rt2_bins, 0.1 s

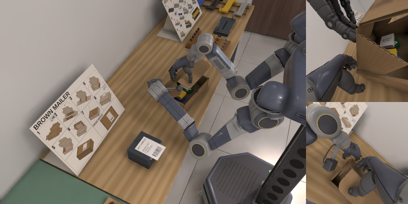R 492 83 191, -14 -3 -99, 97 18 -15, 70, tips 15 4 124, 21 89 126, 4 90 125, -12 90 121, -28 92 108. L 598 129 70, 14 -16 -98, -62 76 -21, 60, tips 15 -9 124, 21 -84 126, 4 -84 125, -12 -85 121, -27 -87 109. Base. Camera 46 921 1063, 40 -54 -74, -81 -58 -2

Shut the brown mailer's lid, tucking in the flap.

0 126 128 124 131 116 128 69 128 128 128 128 128 128 128 128 128 128 128 128 128 128 128 126 127 124 128 128 128 94 128 128 128 128 128 128 128 128 128 128 128 128 128 128 128 128 128 128
